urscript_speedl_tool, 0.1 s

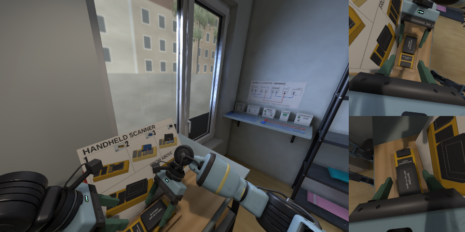R -65 435 266, -49 76 -43, -66 0 75, 80. L -150 345 205, 47 78 42, 67 -1 -74, 60. Base. Camera 501, 0 33 94, 100 0 0

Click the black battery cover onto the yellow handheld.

speedl(in_tool([0.018, -0.004, -0.180, 0.00, 0.00, 0.00]), a=5) # right
rq_move(69) # right
speedl(in_tool([0.000, 0.000, 0.000, 0.00, 0.00, 0.00]), a=5) # left
rq_move(116) # left
set_base([0.000, 0.000, 0.00])
